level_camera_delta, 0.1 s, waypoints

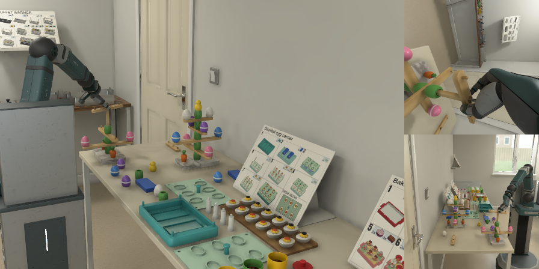R -455 483 2169, 59 74 33, -49 -1 87, 14, tips 16 26 124, 15 68 125, 7 43 69. Base. Camera 745, 1 27 96, 100 -3 0

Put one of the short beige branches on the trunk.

R500500500500499500486t500503499i500497499m500500499 B500500500
